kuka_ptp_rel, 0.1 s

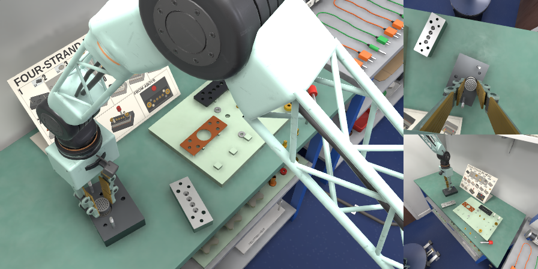R joints -11 49 96 0 35 8, 843 152 75, 0 0 -100, -4 100 0, 38. Torso joints 148. Camera 294 377 1041, 42 -44 -79, -72 -69 0

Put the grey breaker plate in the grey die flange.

PTP_REL {A1 0.00, A2 0.19, A3 0.04, A4 0.00, A5 -0.22, A6 0.00}
GRIP(28.6)
